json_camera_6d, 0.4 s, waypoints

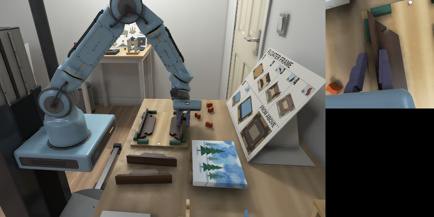R 64 54 807, -5 95 -32, -99 -2 10, 23. Camera 1249, -3 -90 -44
{"arm": {"position": [0.064, 0.054, 0.807], "rotation": [-0.085, -0.321, -0.943, -0.995, -0.023, 0.097], "gripper": 0.023}}

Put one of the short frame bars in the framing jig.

{"arm": {"position": [0.047, 0.036, 0.769], "rotation": [-0.203, -0.301, -0.932, -0.967, -0.087, 0.238], "gripper": 0.023}}
